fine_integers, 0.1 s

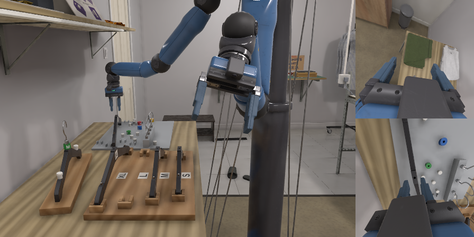R 477 -613 165, -1 0 -100, -99 14 1, 31. L 335 539 379, 40 50 -77, 91 -31 27, 94. Base. Camera 562 1052 528, -25 -93 -25, -96 26 -2
47687,-61344,16461,20490,-23685,-40,3086,33518,53879,37875,-22085,-17379,-9933,9400,0,0,0

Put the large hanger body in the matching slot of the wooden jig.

47703,-61400,15426,20487,-23687,-36,3086,33532,53888,37864,-22085,-17380,-9930,9400,-5,-3,-1
